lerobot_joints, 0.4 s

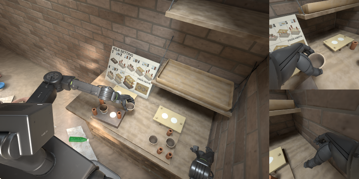R joints -19 56 37 117 44 -67 79, 469 -499 166, 56 32 -76, 50 -86 0, 70, tips 13 -2 104, 18 81 106, 3 81 105, -10 81 102, -23 79 90. L joints 86 32 -93 109 52 -50 93, 518 -46 149, -8 -51 -86, -99 15 0, 48, tips 13 -7 104, 18 -68 106, 3 -67 105, -11 -62 102, -23 -64 91. Torso joints 658. Base. Camera 98 -270 897, 58 28 -77, 49 -87 5
{"right_j1.pos": -19.1, "right_j2.pos": 56.1, "right_j3.pos": 36.5, "right_j4.pos": 117.3, "right_j5.pos": 44.4, "right_j6.pos": -66.6, "right_j7.pos": 78.7, "right_grip.pos": 87, "right_thumb_x.pos": 12.6, "right_thumb_y.pos": -2.2, "right_thumb_z.pos": 104.5, "right_index_x.pos": 17.6, "right_index_y.pos": 80.6, "right_index_z.pos": 105.6, "right_middle_x.pos": 3.4, "right_middle_y.pos": 80.6, "right_middle_z.pos": 105.2, "right_ring_x.pos": -10.4, "right_ring_y.pos": 81.5, "right_ring_z.pos": 102.2, "right_little_x.pos": -23.0, "right_little_y.pos": 78.7, "right_little_z.pos": 90.3, "left_j1.pos": 86.0, "left_j2.pos": 31.8, "left_j3.pos": -93.2, "left_j4.pos": 109.4, "left_j5.pos": 51.9, "left_j6.pos": -49.8, "left_j7.pos": 92.8, "left_grip.pos": 59, "left_thumb_x.pos": 12.6, "left_thumb_y.pos": -7.3, "left_thumb_z.pos": 104.4, "left_index_x.pos": 17.9, "left_index_y.pos": -68.1, "left_index_z.pos": 105.8, "left_middle_x.pos": 3.0, "left_middle_y.pos": -67.2, "left_middle_z.pos": 105.4, "left_ring_x.pos": -10.5, "left_ring_y.pos": -61.6, "left_ring_z.pos": 102.4, "left_little_x.pos": -23.3, "left_little_y.pos": -63.6, "left_little_z.pos": 91.4, "t1.pos": 657.9, "forward.pos": 0.0, "left.pos": 0.0, "turn_left.pos": 0.0}

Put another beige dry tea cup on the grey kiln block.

{"right_j1.pos": -18.9, "right_j2.pos": 56.1, "right_j3.pos": 36.4, "right_j4.pos": 117.2, "right_j5.pos": 44.4, "right_j6.pos": -66.7, "right_j7.pos": 78.7, "right_grip.pos": 87, "right_thumb_x.pos": 12.7, "right_thumb_y.pos": -1.9, "right_thumb_z.pos": 104.0, "right_index_x.pos": 17.6, "right_index_y.pos": 80.9, "right_index_z.pos": 104.9, "right_middle_x.pos": 3.4, "right_middle_y.pos": 80.5, "right_middle_z.pos": 105.2, "right_ring_x.pos": -10.5, "right_ring_y.pos": 82.0, "right_ring_z.pos": 102.3, "right_little_x.pos": -23.7, "right_little_y.pos": 81.4, "right_little_z.pos": 88.7, "left_j1.pos": 93.3, "left_j2.pos": 48.9, "left_j3.pos": -91.4, "left_j4.pos": 126.2, "left_j5.pos": 61.9, "left_j6.pos": -52.7, "left_j7.pos": 88.9, "left_grip.pos": 41, "left_thumb_x.pos": 12.6, "left_thumb_y.pos": -10.0, "left_thumb_z.pos": 104.5, "left_index_x.pos": 17.8, "left_index_y.pos": -65.4, "left_index_z.pos": 105.7, "left_middle_x.pos": 3.0, "left_middle_y.pos": -66.1, "left_middle_z.pos": 105.2, "left_ring_x.pos": -10.5, "left_ring_y.pos": -61.5, "left_ring_z.pos": 102.4, "left_little_x.pos": -23.2, "left_little_y.pos": -63.8, "left_little_z.pos": 91.4, "t1.pos": 657.6, "forward.pos": 0.0, "left.pos": -0.1, "turn_left.pos": 0.0}
